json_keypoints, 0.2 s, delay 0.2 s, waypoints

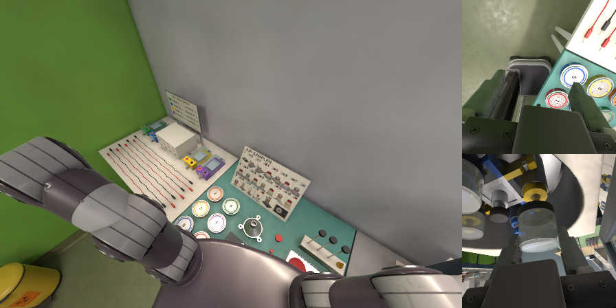R 59 -624 1026, -39 -46 -79, 77 -64 0, 54. L 101 484 1067, 0 1 -100, 98 -18 0, 94. Base. Camera 17 20 1728, 66 18 -73, 26 -97 0
{"right": {"points": [106.3, -567.9, 1121.3, 31.2, -599.9, 1026.0, 87.5, -647.2, 1025.8]}, "left": {"points": [100.9, 482.4, 1187.4, 157.1, 473.6, 1067.3, 44.9, 493.8, 1067.4]}, "base": [0.0, 0.0, 0.000]}

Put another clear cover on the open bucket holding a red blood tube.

{"right": {"points": [105.8, -568.6, 1114.3, 31.9, -601.7, 1019.0, 85.6, -646.9, 1018.9]}, "left": {"points": [101.0, 483.2, 1187.0, 157.2, 474.3, 1067.0, 45.0, 494.5, 1067.1]}, "base": [0.7, 0.1, 0.000]}
